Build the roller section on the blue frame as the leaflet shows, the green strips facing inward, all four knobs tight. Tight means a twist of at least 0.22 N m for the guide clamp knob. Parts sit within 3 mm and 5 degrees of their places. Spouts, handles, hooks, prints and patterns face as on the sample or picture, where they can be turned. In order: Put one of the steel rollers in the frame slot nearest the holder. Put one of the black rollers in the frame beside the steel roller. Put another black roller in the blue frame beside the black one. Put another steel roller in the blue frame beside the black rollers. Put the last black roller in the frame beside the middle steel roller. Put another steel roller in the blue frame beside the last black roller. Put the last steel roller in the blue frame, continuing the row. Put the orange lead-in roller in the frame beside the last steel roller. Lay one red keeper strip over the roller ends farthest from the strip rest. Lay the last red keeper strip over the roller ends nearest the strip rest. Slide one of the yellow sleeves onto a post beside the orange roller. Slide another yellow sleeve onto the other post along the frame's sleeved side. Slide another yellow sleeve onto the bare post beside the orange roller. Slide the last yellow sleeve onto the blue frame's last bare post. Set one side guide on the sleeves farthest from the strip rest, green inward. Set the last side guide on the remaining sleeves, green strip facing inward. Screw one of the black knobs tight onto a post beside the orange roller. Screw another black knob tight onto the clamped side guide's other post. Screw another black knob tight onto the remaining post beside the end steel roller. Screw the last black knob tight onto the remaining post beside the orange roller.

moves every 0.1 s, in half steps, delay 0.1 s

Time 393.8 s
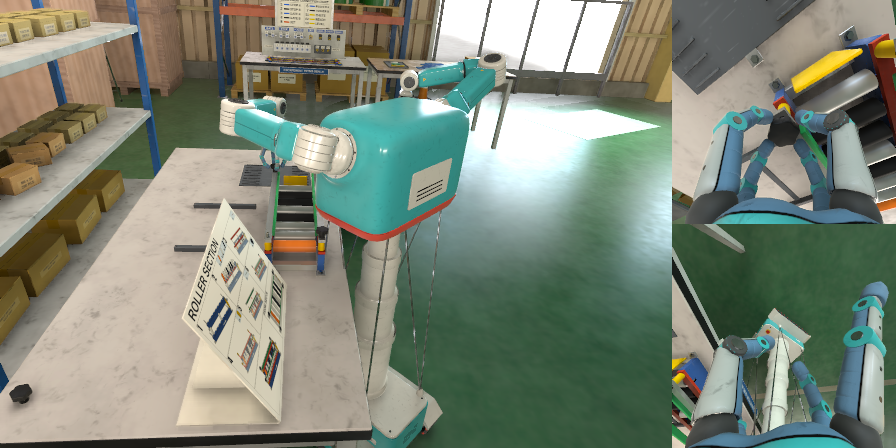C529 R574630664500600500563500423032t500477623i592500612m500523623r406500611e643560649 L454651623501600501593499537037t500526623i525500623m500475623r475500623e438588553

L501498499499392499500
L501498499500392500500
L501496499500390500500
L500496500499390499500
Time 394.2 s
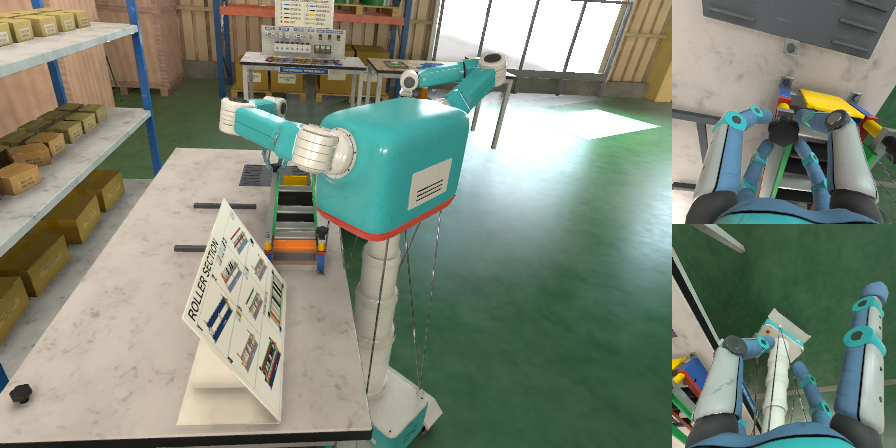C529 R574630664500600500563500423032t500477623i592500612m500523623r406500611e643560649 L454651623500600501538499592039t500526623i526500623m500473623r473500623e438587553

L500498500499392499500
L501498499499392499500e501488501
L501496499500392500500
L501496499500392500500
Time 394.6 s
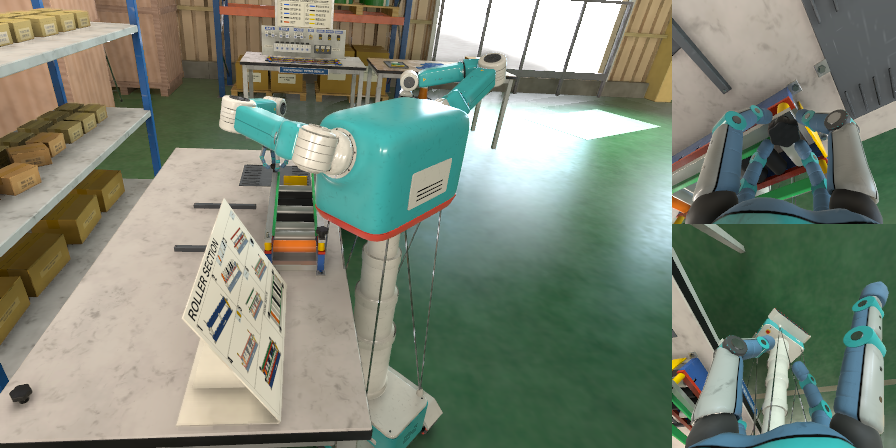C529 R574630664500600500563500423032t500477623i592500612m500523623r406500611e643560649 L454651623501600501460500592039t500526623i526500623m500473623r473500623e438586553

L501498499499392499500
L500498500499392499500
L501498499499392499500
L501496499500392500500
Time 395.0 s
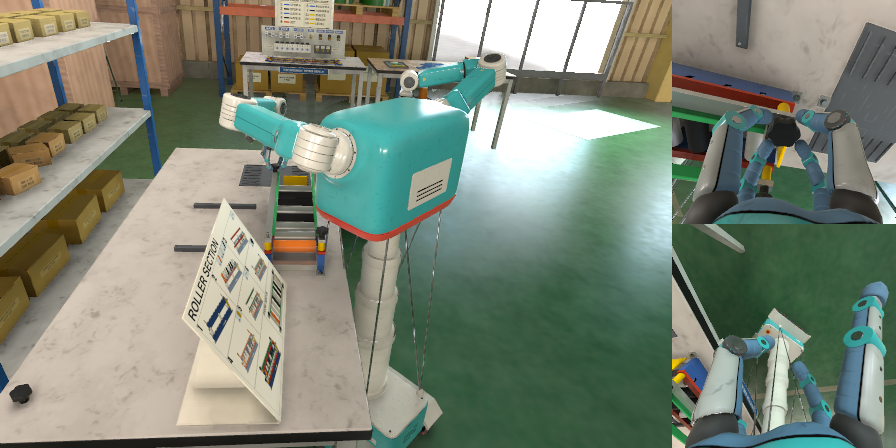C529 R574630664500600500563500423032t500477623i592500612m500523623r406500611e643560649 L454651623501600501407500536039t500526623i526500623m500473623r473500623e438584553

L501496499500390500500
L501496499499392499500
L501498499499392499500t500496500i495500499m500504500r503500500
L500498500499392499500t500495500r504500500
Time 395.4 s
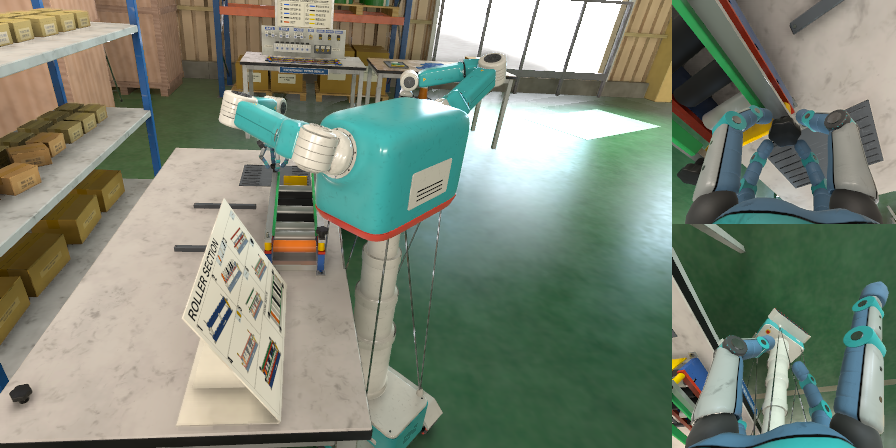C529 R574630664500600500563500423032t500477623i592500612m500523623r406500611e643560649 L454651623501600501409501458039t500526623i526500623m500473623r473500623e439583554

L501498499500400500500i495500500m500504500
L501496499500440500500t500495500i496500500m500504500r504500500
L501496499500488500500t500499500i501500500m500505500r504500500
L500498500500546500500m500502500
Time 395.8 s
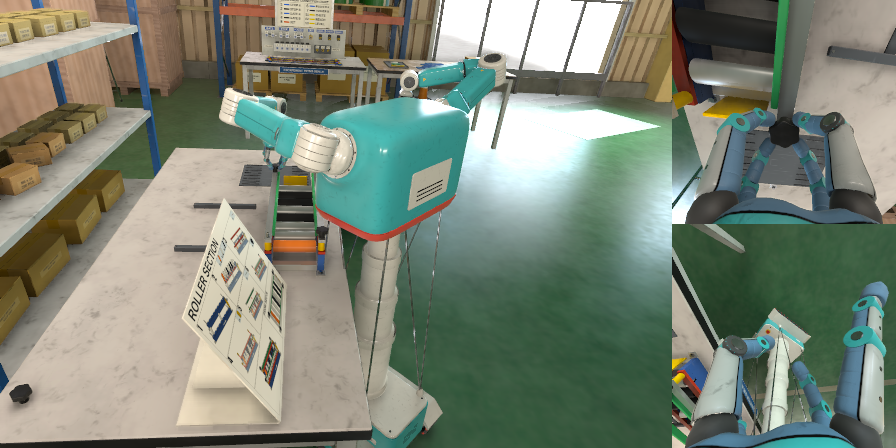C529 R574630664500600500563500423032t500477623i592500612m500523623r406500611e643560649 L454651623500600501445501416031t500522623i522500623m500477623r477500623e439581554

L500498500501588501500t500494497i490500496m500508496r507500497
L501498499501608501500t500488495i482500493m500515493r514500494
L501498499501610501500t500486494i481500492m500517492r515500493
L501496499501610501500r515500493
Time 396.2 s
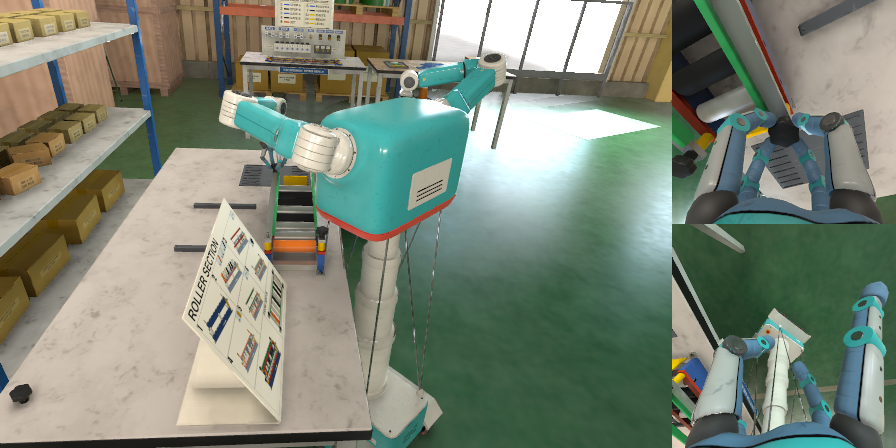C529 R574630664500600500563500423032t500477623i592500612m500523623r406500611e643560649 L454651623500600501406501465028t500521623i521500623m500479623r479500623e439582554

L501496499501612501500r515500493
L501496499500612500500m500517492r516500492
L501496499500612500500
L501496499501612501500t500487494i482500492m500518492r517500492
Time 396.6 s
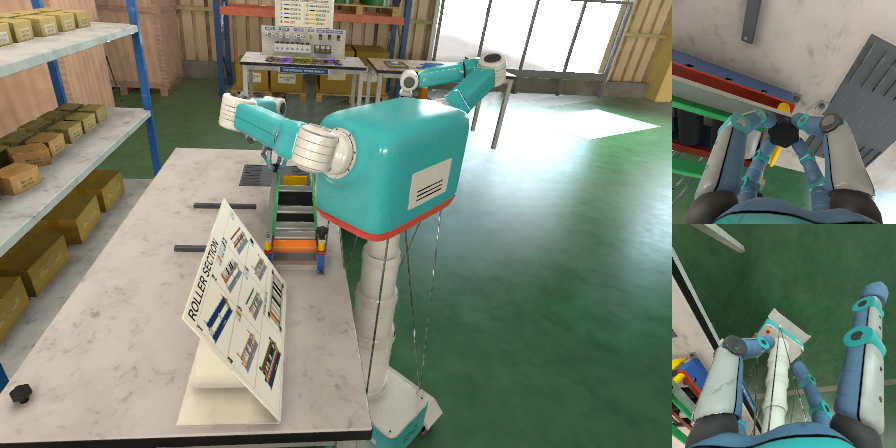C529 R574630664500600500563500423032t500477623i592500612m500523623r406500611e643560649 L454651623501600501410501544028t500520623i520500623m500479623r479500622e438584553

L503496497501610501500i481500491m500518491
L503496497501610501500m500519491
L501496499501612501500t500485493i480500490m500520490r519500491
L503496497501612501500t500484491i477500488m500522488r521500489
